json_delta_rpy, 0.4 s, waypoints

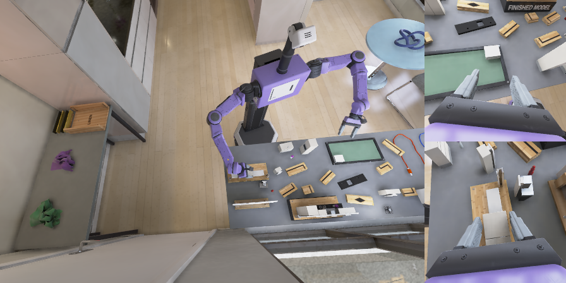R 525 -396 82, 16 57 -81, 96 -27 0, 60. L 527 325 140, 55 -38 -75, -58 -82 0, 69. Base. Camera 741 -630 1347, -39 5 -92, 33 94 -9

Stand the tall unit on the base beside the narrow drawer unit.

{"right": {"position": {"x": -8.0, "y": 10.1, "z": 61.0}, "rotation": {"roll": 0.0, "pitch": 0.3, "yaw": -0.6}}, "left": {"position": {"x": -0.1, "y": 0.1, "z": 0.0}, "rotation": {"roll": -0.2, "pitch": -0.3, "yaw": -0.1}}, "base": {"forward": -0.1, "left": 0.0, "turn_left": 0.0}}
